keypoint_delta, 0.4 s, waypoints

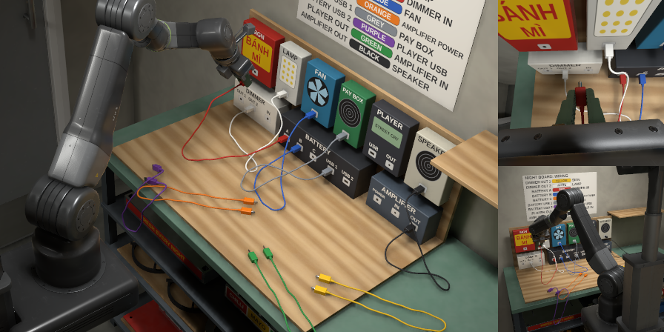R 71 1141 1796, 39 84 38, 70 0 -72, 15. Base. Camera 1357, 5 63 78, 100 -7 0

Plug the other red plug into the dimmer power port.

R525629511521500483498499502 B500500500
